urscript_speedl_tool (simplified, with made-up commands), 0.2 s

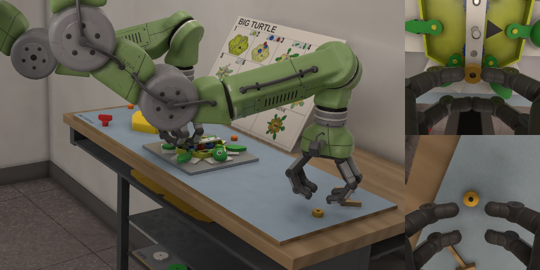R 248 486 1122, 0 100 0, -90 0 44, 27, tips 18 -21 130, 18 21 131, -18 22 131, -18 -21 131. L -32 480 1373, 0 100 0, 58 0 -81, 14, tips 19 15 130, 18 -15 130, -18 -7 127, -18 6 127. Base. Camera 522, 2 31 95, 100 -5 0

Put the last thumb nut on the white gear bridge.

right: speedl(in_tool([0.000, 0.000, 0.000, 0.00, 0.00, 0.00]), a=5)
right: rq_move(201)
right: set_thumb([0.000, 0.000, 0.000])
right: set_index([0.000, 0.000, 0.000])
right: set_middle([0.000, 0.000, 0.000])
right: set_ring([0.000, 0.000, 0.000])
left: speedl(in_tool([0.008, -0.039, 0.004, -0.01, 0.00, 2.23]), a=5)
left: rq_move(255)
left: set_thumb([0.000, 0.000, 0.000])
left: set_index([0.000, 0.000, 0.000])
left: set_middle([0.000, -0.006, 0.006])
left: set_ring([0.000, 0.004, 0.006])
set_base([0.000, 0.000, 0.00])
